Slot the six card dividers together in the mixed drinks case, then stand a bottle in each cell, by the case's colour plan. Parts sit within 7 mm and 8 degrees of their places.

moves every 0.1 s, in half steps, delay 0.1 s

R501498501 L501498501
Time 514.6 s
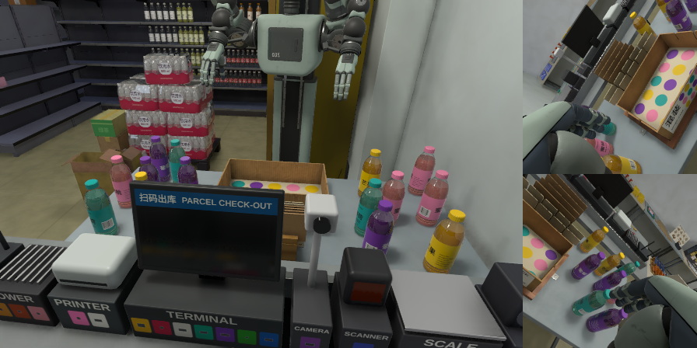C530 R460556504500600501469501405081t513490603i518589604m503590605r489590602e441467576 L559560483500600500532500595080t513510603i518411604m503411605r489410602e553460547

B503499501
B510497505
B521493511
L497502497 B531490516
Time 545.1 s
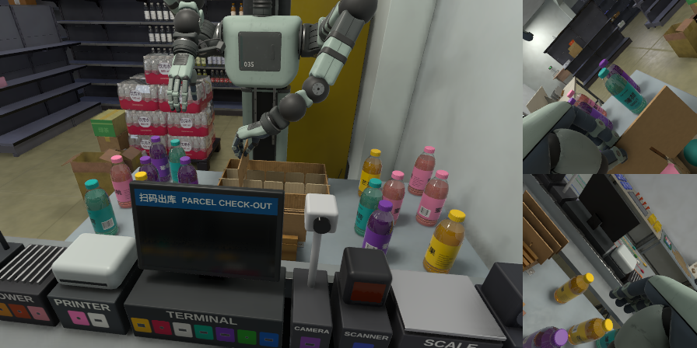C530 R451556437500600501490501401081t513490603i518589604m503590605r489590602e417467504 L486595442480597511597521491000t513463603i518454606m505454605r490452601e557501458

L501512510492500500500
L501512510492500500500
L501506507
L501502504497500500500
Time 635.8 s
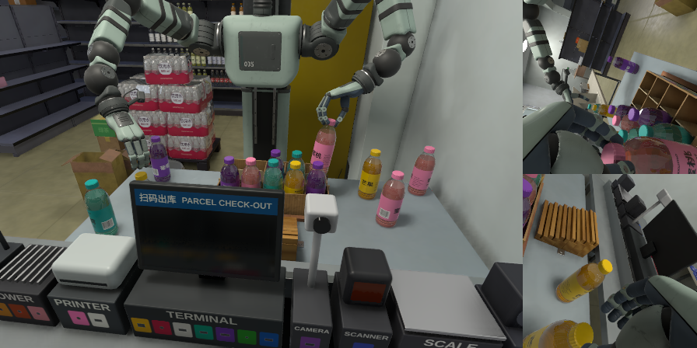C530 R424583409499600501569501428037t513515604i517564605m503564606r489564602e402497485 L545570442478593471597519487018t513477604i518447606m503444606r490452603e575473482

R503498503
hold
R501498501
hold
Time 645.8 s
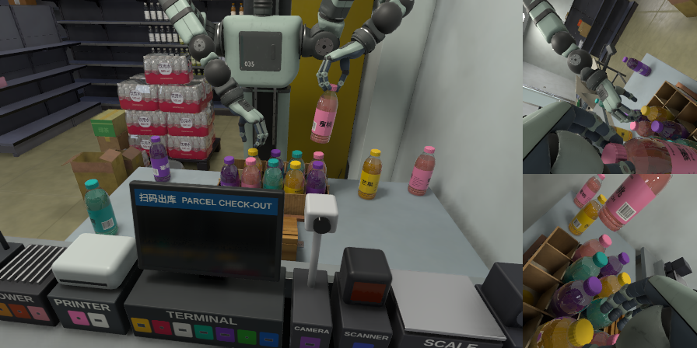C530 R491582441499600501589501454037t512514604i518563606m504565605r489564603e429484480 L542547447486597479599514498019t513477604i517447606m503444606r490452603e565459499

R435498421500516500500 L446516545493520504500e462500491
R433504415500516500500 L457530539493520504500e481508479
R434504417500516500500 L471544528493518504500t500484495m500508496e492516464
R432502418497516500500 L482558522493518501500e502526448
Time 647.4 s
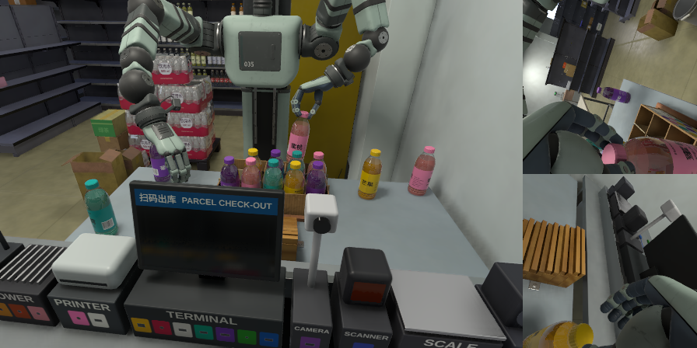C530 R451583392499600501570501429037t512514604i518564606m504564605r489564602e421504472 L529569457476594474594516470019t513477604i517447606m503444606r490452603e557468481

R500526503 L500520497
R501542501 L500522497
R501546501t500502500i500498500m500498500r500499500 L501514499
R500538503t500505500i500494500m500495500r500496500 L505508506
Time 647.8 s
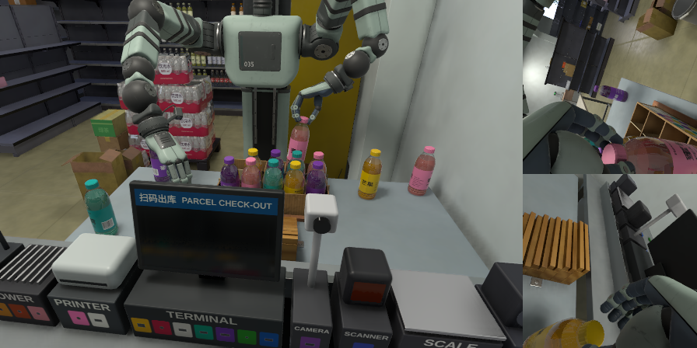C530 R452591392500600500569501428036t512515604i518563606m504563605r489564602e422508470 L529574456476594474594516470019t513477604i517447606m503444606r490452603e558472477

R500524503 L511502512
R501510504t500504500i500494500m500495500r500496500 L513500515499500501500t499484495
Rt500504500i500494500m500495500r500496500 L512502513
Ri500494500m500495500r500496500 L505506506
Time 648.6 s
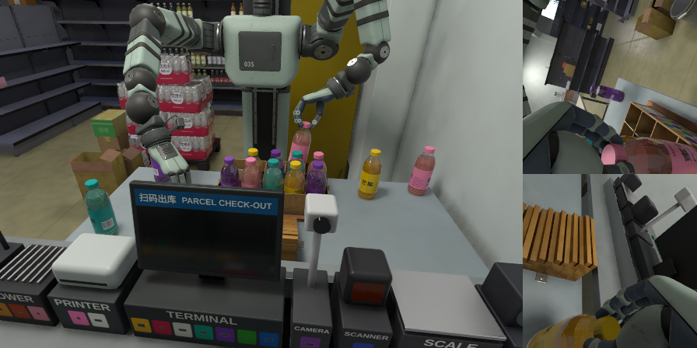C530 R452595392500600500569500428022t512520604i518552606m503558605r489555602e422511469 L531578458475593474594517470019t512477604i517447606m503444606r490452603e560474475

Ri499496498
R499496501t501512497i500494498 L500496503
R500488503m501496499 L494500500505500493500
R500474503i500492498m501494498r500499500 L489504497511500488500
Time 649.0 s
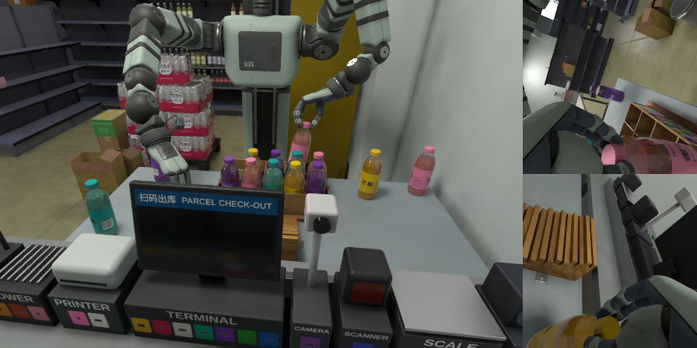C530 R452595392499600500569501428019t513522604i518552605m503556606r489548602e422511470 L531578458477594475594515470019t512477604i517447606m503444606r490452603e559474475

R500448503497496500500t500512497i499491497 L482510495518500481500
R504426507494494500500t500513496m500493497 L478514493523500477500
R506406513493490498500t500516496i499490497 L479516492526500475500
R512398519493488498500t501516495m500493497 L479518492524500476500
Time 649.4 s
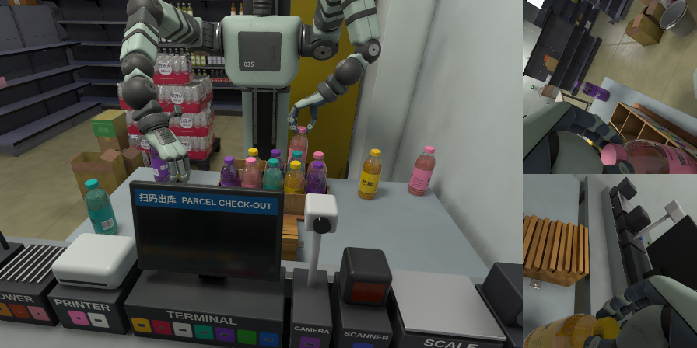C530 R452582393500600498572498431019t513522604i518551605m503556605r489548602e421501473 L527582456492599491596505472019t511477604i517447606m503444606r490452603e547475474

R518398529492486500500 L486532496517500483500
R526404538492484500500t501516495 L493544498509500492500
R534412547490482498500e486446539 L500540500t502484495i500509497m501508497
R539420556490482498500e485450540 L501532501t502488497i500507498m501506498
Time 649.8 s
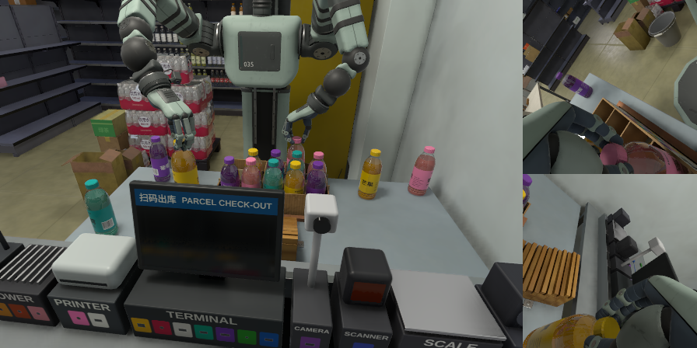C530 R457563399501600491580494440018t513523604i518551606m503556605r489548602e418488481 L525591455500600500596500472019t511477604i517448606m503444605r490452603e543482468

R546432566489482499500 L501518504t501496499i500502499m500502499
R551442575490482501500 Lt499500500i499500500m499500500
R555456580492484500500 L500500503t499500500i500499500m500499500r500499500
R558466580493484498500 Lt499500500i500499500m500499500r500498500
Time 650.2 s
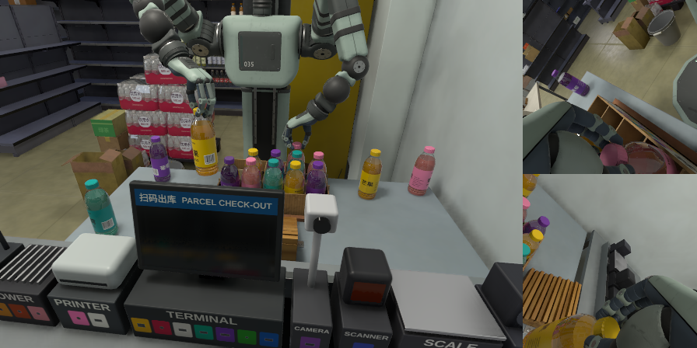C530 R466552412503599485586490450018t513523604i518551606m503556605r489548602e417479489 L525593456500600500596500472021t511479605i517447606m502444605r490452603e543484467

R559474584493484498500 Li500498500m500498500
R559480584493486498500 L501496501t500502499i500496500m500496500r500496500
R560482586492486500500 L500476503t501506499i500492500m500493500r500492500
R562486587492486500500 L503454503500498500500t501508500i500491500r500488500
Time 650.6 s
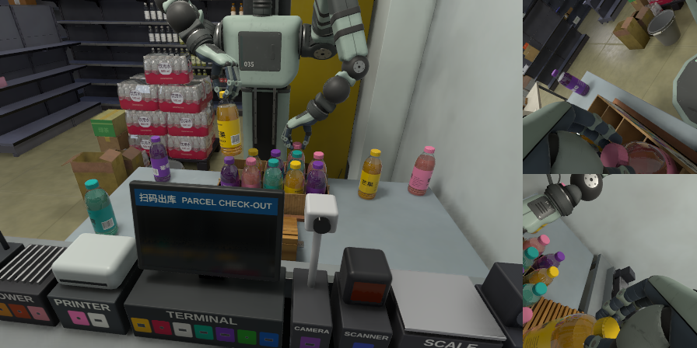C530 R480547431506598480591486461018t513523604i518551606m503556606r489548602e418469499 L525592455500600500596500472028t511482604i517443606m502439605r490447603e543482468

R563488589493486498500 L518438500499492499500t502506500m501497500r500488500
R562490587493486498500t499516495m501492497e509484519 L537440496500484500500t501501500i500497500
R559494584492484500500e512486516 L561462491500472500500
R556502578490484498500e519488510 L579488486500464500500t500498500
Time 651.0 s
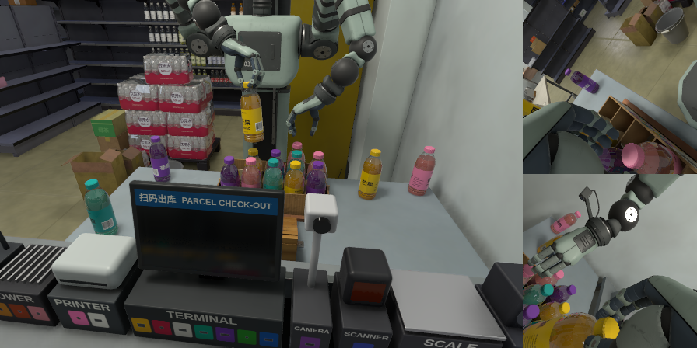C530 R493546449509596475595484472018t513523604i518551606m503556606r489548602e420465505 L532581454500600499599500483037t512486604i517436606m503436605r490436603e549474474

R550518568493486498500r500498499e524494497 L587502484500462500500
R541534558493486498500e524502482 L589504485500462500500
R526554541493484498500 L589504485500460500500
R514568528490486498500 L589504485499460499500
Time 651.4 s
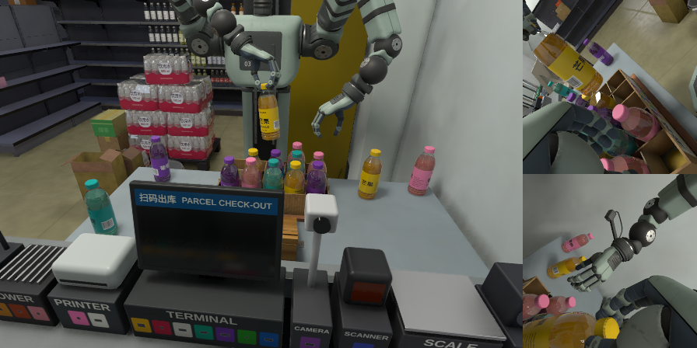C530 R502554461513595471597482484018t512523604i518551606m504556606r489548602e425465501 L551581451500600500599500512036t513485604i517436606m503436605r490435603e563475475

R506574516493488498500 L587504484499460499500
R501570507493490498500 L586502485500460500500e552512507
R498550504494492500500 L584502486500462500500e549512510
R497528503 L583502488500462497500
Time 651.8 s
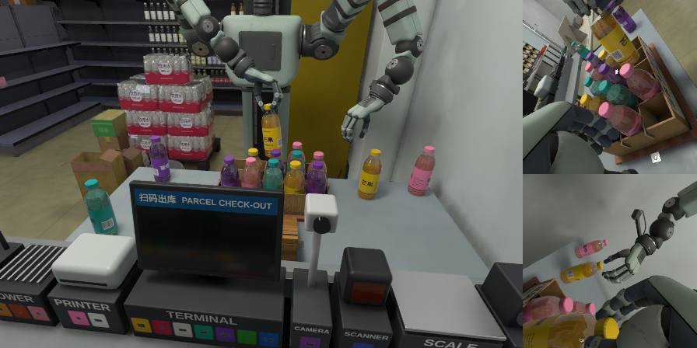C530 R503568462516593468598481492018t512523604i518551606m504556606r489548602e427474489 L570582447500600500592500540036t513485604i517436606m503436605r490435603e575477477

R498510504 L569502490499468499500
L547500493500478500500
L524498497500488500500
R497496503499500499500
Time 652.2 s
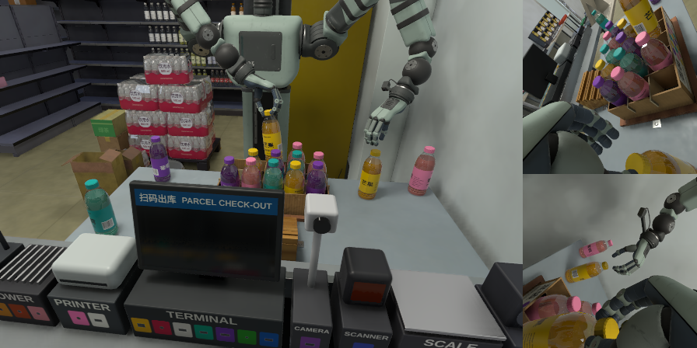C530 R504570462516593468598481492018t512523604i518551606m504556606r489548602e427475487 L581583445500600500583500555036t512485604i517436606m503436605r490435603e581478480

hold
hold
hold
hold
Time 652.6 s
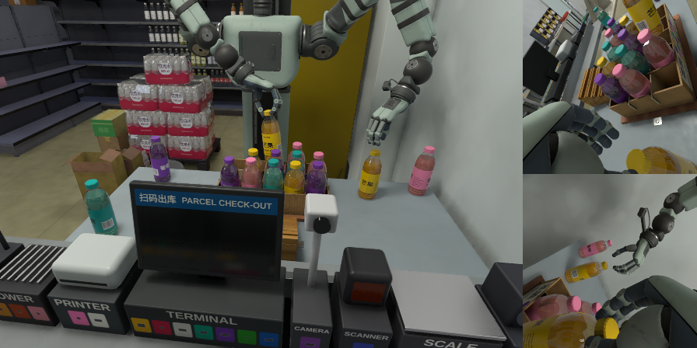C530 R503570462516593467598480492018t512523604i518551606m504556606r489548602e427476487 L581583445500600500583500555036t512485604i517436606m503436605r490435603e581478480

R501502501 L497512503
R504508499 L497528503
R506512498 L499542501
R507512499 L499546501t500499500i500503500m500502500r500503500
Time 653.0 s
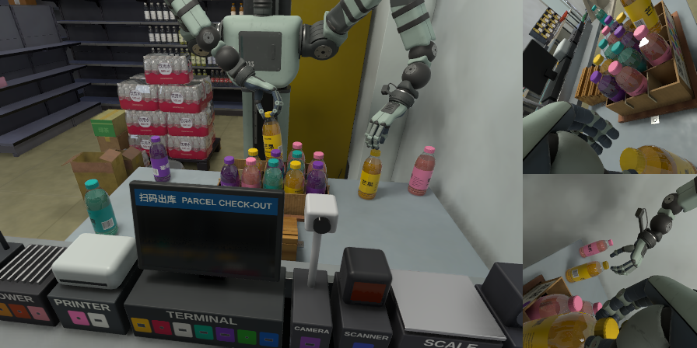C530 R504572462516593467598480492018t512523604i518551606m504556606r489548602e428477486 L581587445500600500583500555036t512485604i517436606m503436605r490435603e582480479

R507512502 L499538501t500495500i500506500m500505500r500506500
R505512503 L497524503i500506500m500505500
R497506508 L497510503i500506500m500505500r500506500
R488502513 Lt500496500i500507500m500505500r500506500
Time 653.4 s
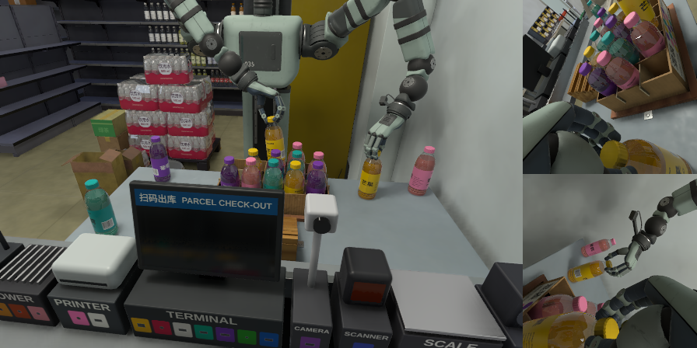C530 R506575462516593467598480492018t512523604i518551606m504556606r489548602e430479483 L581594445500600500583500555027t513481604i517442606m503441605r490441603e585486475

R485500519 Li500507500m500505500r500506500
R486502518 Lt500496500i500503499m500500499r500506499
R495508510t500515496m500491496r501499500 Lt500497499i500503498m500501499r500506499
R503512500 Lt501490498i500506498m500503499
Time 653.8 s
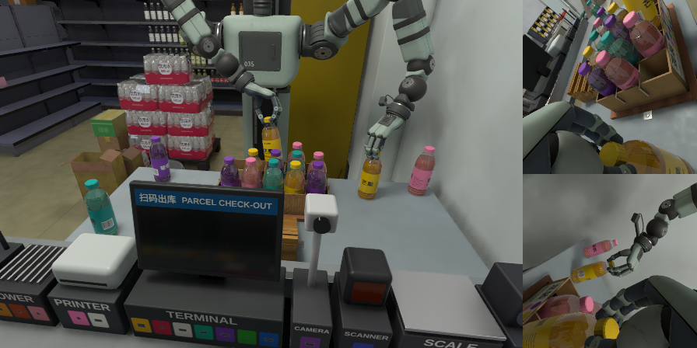C530 R503577464516593467598480492018t512523604i518551606m504556606r489548602e428481482 L581595445500600500583500555022t512479604i518446606m503442605r490449602e585487475

R503508497 Lt501485496i500510497m500506498
Lt502485496i500511497m500506498
Lt501485496i499511497m500507498
Lt501485496
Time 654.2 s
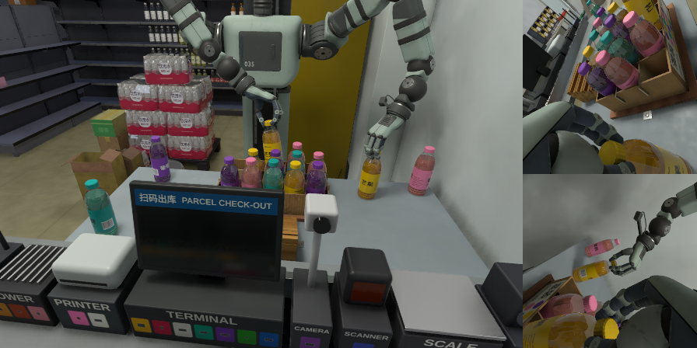C530 R504578464516593467598480492019t512522604i518551606m503555606r490548602e429482481 L581595445500600500583500555019t513477604i518447605m503443605r490451602e585487475

L500496503
R501500499505498503500 L500490503t501484495
R507504493514498506500 L499482501499502501500
R513508488523500511500 L497470503497504500500
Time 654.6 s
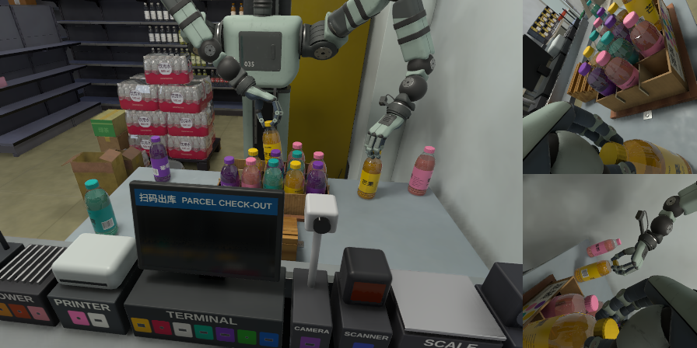C530 R505579463514595472598483492019t512522604i518551606m503555606r490548602e431482481 L581594445500600500583500555019t513477604i517447606m503444606r490451602e585486476

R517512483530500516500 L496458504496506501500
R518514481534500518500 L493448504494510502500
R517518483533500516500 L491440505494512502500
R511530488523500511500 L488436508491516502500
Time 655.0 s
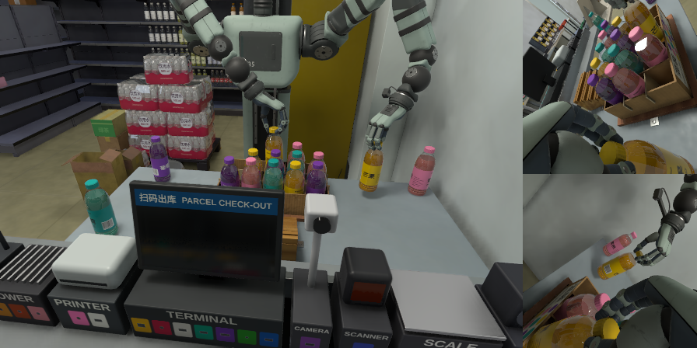C530 R508583460504600492599496490018t512522604i518550605m503555605r490547602e438481480 L581586445499600497586503550019t513477604i517447606m503444606r490451602e584482478

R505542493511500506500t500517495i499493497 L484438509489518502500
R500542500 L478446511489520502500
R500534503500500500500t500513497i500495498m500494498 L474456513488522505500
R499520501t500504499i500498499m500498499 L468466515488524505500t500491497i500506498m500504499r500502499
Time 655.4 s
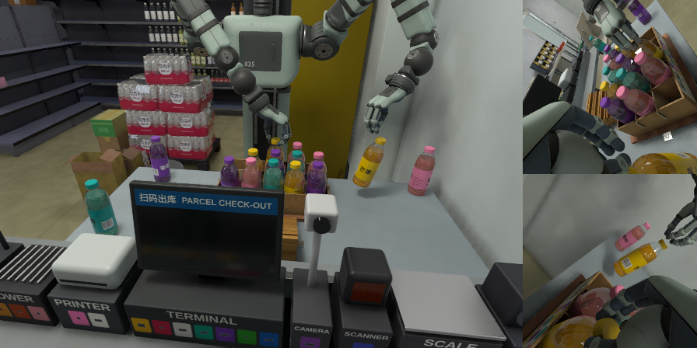C530 R509593458499600501600501490019t512522604i518551605m503555605r490547602e444489474 L576573446495599488593509536000t514465601i517456603m503449604r490451602e580473485

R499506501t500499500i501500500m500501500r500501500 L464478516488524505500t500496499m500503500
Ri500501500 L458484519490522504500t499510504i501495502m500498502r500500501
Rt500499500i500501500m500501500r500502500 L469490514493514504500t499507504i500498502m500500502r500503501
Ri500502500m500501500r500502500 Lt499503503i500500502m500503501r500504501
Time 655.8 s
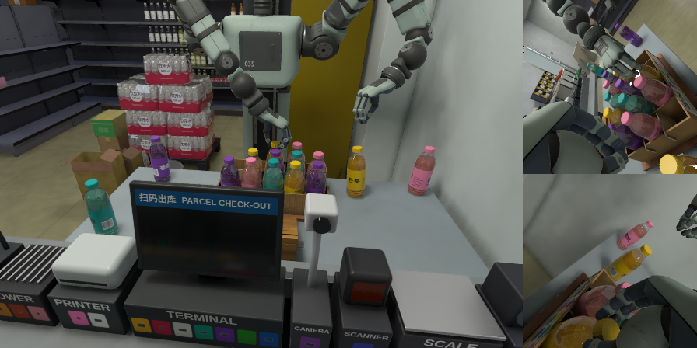C530 R509594458499600500599501490022t512519605i518552605m503556605r490548602e444490474 L569570449490598482597513521006t513470603i518453605m503450605r490452602e578471486

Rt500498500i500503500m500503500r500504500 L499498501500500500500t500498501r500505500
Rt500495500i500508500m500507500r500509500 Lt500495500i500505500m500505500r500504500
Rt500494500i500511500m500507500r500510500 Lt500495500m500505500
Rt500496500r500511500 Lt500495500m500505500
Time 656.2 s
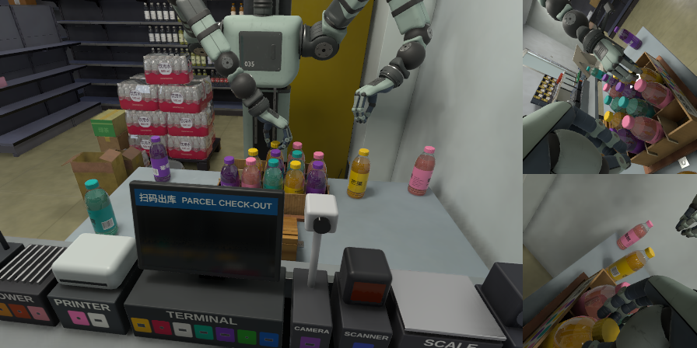C530 R509594458499600500599501490032t512516605i518559605m503562605r490556602e444490474 L569570449490598482597513521000t513467604i518457606m503455605r490457603e578471486

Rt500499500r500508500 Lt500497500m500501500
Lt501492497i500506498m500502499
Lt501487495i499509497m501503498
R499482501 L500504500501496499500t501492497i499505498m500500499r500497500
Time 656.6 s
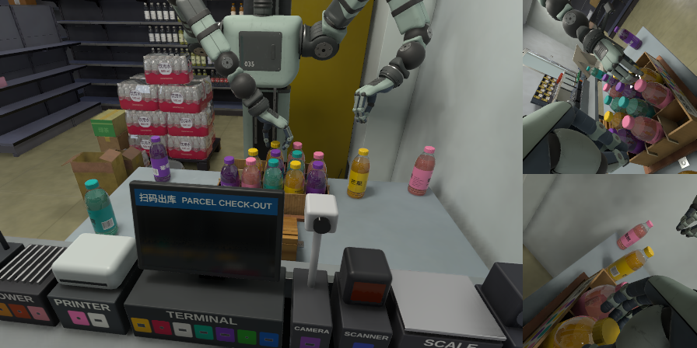C530 R509594458499600500599501490037t512514605i518564605m503564605r490564602e444490474 L569570449490598482597513521000t512464604i518457606m503458605r490458602e578471486

R497460503 L501512499506488498500t501506500i500492501m500490501r500492500
R480442505 L504524496510480496500t501518501i501483501m500482502r500484500
R457434506 L507532493514472495500t501521501i500480500m500481501r500481500
R427452509500498500500 L509538492516468494500i500485499r500486500
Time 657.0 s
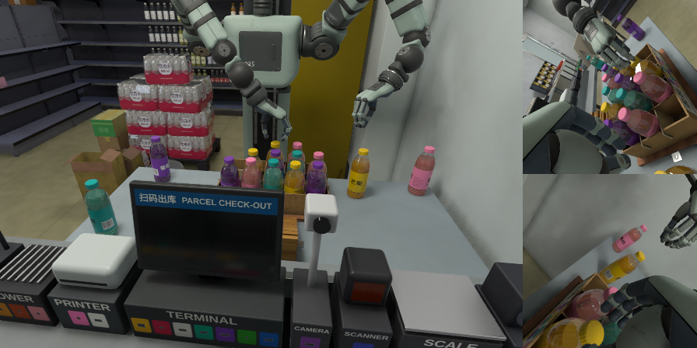C530 R505583459499600500599501490037t512514605i518564605m503564605r490564602e439482479 L570575448494599488593509535021t513477605i518444606m503443606r490444603e577473483

R402480513500496500500 L509538489517468493500
R386498513 L508534491516470494500
R383502513500498500500 L506524495512478495500
R386504513500496500500 L503512500506488498500
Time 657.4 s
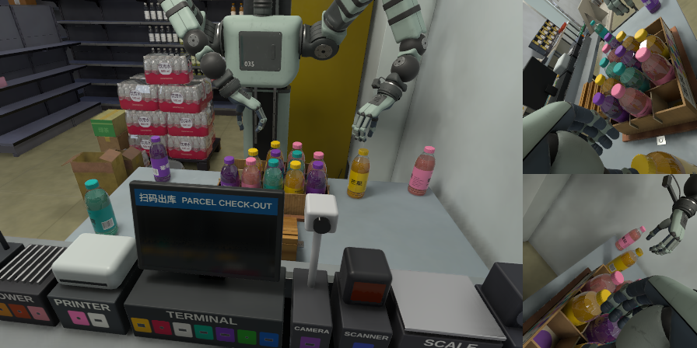C530 R486581461500600500600500492037t512514605i518564605m503564605r490564602e426479485 L572581446499600498585502552035t513485605i518437605m503437606r489436602e576475480

R384502515 L501504501
R384502515
R384502515501498501500
R384504515501496501500e439508549
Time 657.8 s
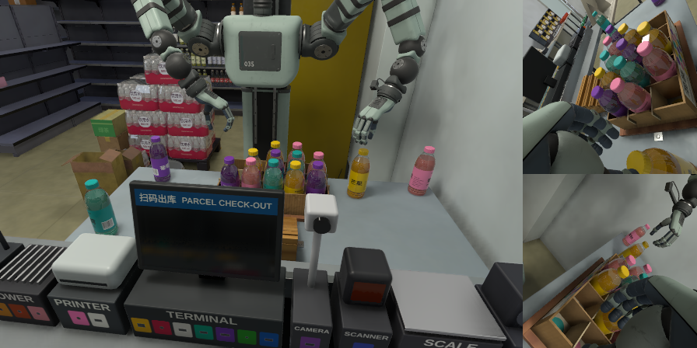C530 R459581464500600500600500494037t512514605i518564605m503564605r490564602e407478496 L572583446500600500583500555036t513485605i518436605m503437606r489436602e576476479

R385504512500496500500
R385502512
R387502512501498501500
R389502513501496501500
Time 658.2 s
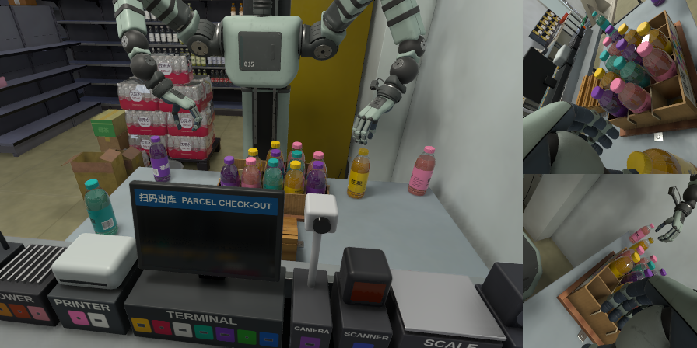C530 R435582466501600501600499496037t512514605i518564605m503564605r490564602e396480507 L572583446500600500583500555036t513485605i518436605m503437606r489436602e576476479

R392502514
R406502512499498501500
R427502509
R460500506501498501500
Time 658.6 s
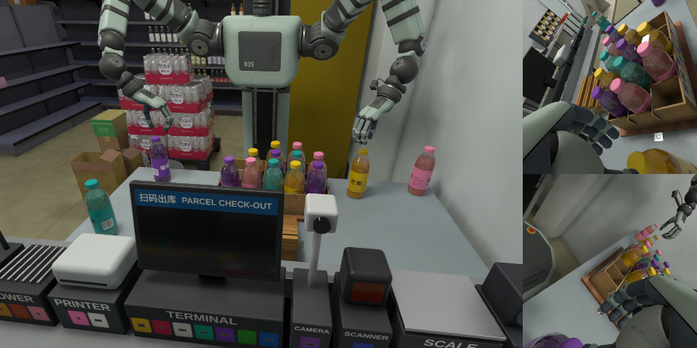C530 R417583468501600500600499498037t512514605i518564605m503564605r490564602e393481511 L572583446500600500583500555036t513485605i518436605m503437606r489436602e576476479

hold
R499498501
hold
hold
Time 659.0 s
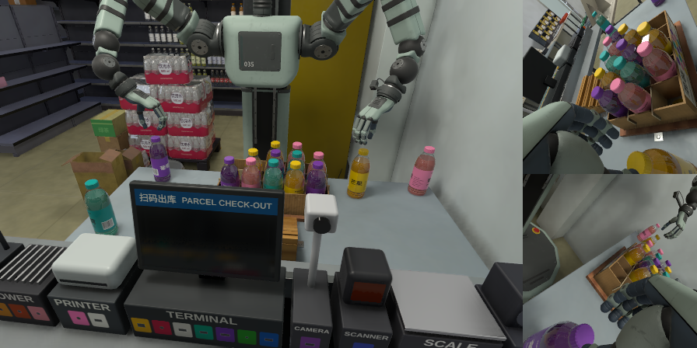C530 R413583468501600501600499498037t512514605i518564605m503564605r490564602e392481512 L572583446500600500583500555036t513485605i518436605m503437606r489436602e576476479

hold
R501500501
R503500500
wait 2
L501514501
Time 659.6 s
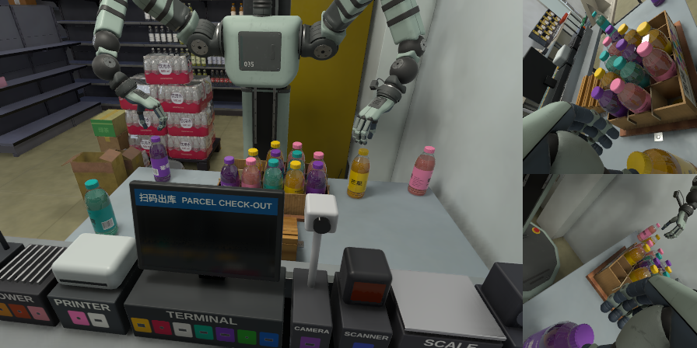C530 R413583468500600501600500498037t512514605i518564605m503564605r490564602e392481512 L572583446500600500583500555036t513485605i518436605m503437606r489436602e576476479

L503528500
L503542500500498500500
L503548500t500497500i500502500m500503500r500502500
L503540503t500494500i500505500m500506500r500506500
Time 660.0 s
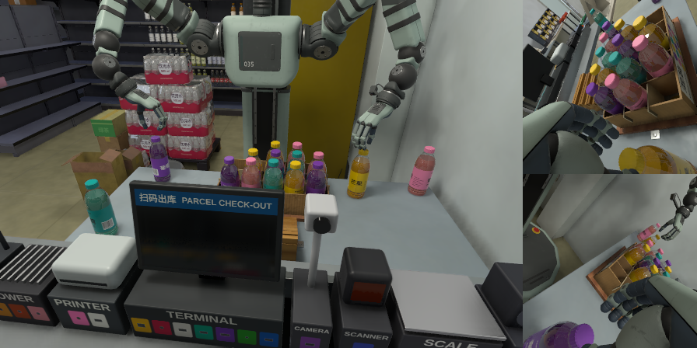C530 R413583468500600501600500498037t512514605i518564605m503564605r490564602e392481512 L573588446500600500583500556036t513485605i518436605m503437606r490436602e578480476

L500526503t500494500
L500512503t500494500i500505500m500506500r500506500
R500500503 Lt500495500i500505500m500506500r500506500
Lt500495500i500505500m500501499r500506500
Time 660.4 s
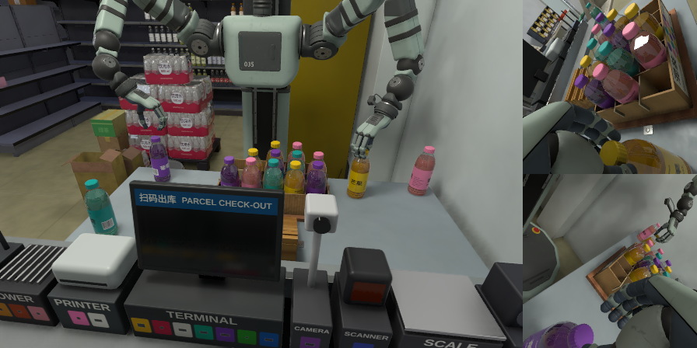C530 R413583468500600501600500498037t512514605i518564605m503564605r490564602e392481512 L573594446500600500583500556025t513479605i518441605m503442606r490442602e580485473

Lt499500500i500505500r500506500
Li500505500r500506500
Lt500492498i500503499m500505499r500503500
Lt501485496i499505498m500507499
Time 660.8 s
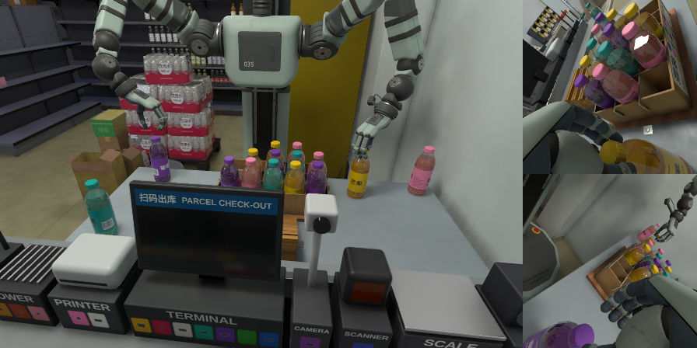C530 R413583468500600501600500498037t512514605i518564605m503564605r490564602e392481512 L573594446500600500583500556022t513479605i518446606m503442605r489450603e580485473

Lt501485496i499505498
Li499506498
L503500500
hold
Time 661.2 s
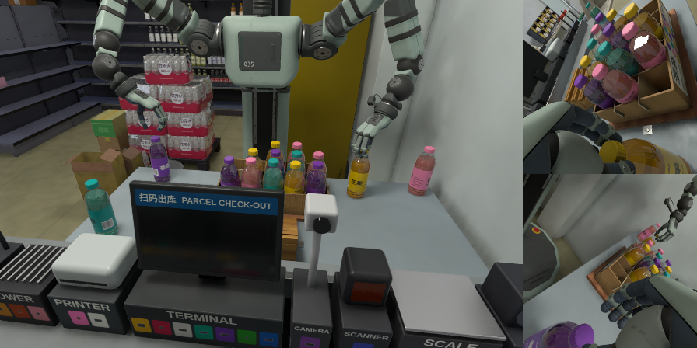C530 R413583468500600501600500498037t512514605i518564605m503564605r490564602e392481512 L573594446500600500583500556019t513476605i517446605m503443606r489451603e580485473

Lm501506498
Lt500486496i500508498
Lt500484495m501507497
L501496501t500483494i500509497
